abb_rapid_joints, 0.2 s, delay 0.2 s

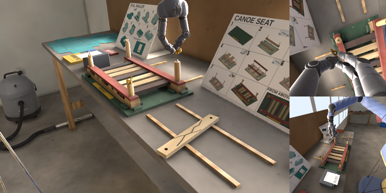R joints 122 30 -122 98 -72 25 -2, 804 -187 991, 0 0 -100, -91 40 0, 0, tips 0 -6 175, 15 8 178, -15 4 177. Torso joints 593. Base. Camera 256 -957 1244, 42 80 -43, 86 -50 -8
MoveAbsJ [122.1,30.2,-121.9,98.0,-72.0,24.9,-2.2], vmax, fine, tool0;
g_MoveTo 0.0;
Set_thumb [0.0,-6.0,175.3];
Set_index [15.2,7.8,177.5];
Set_middle [-15.2,3.9,176.5];
Set_torso [592.9];
Set_base [0.0,0.0,0.0];

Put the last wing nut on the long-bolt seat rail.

MoveAbsJ [122.5,31.6,-122.6,98.5,-73.8,26.9,-4.0], vmax, fine, tool0;
g_MoveTo 0.2;
Set_thumb [0.0,8.9,167.1];
Set_index [15.2,-7.3,170.5];
Set_middle [-15.2,-6.5,171.7];
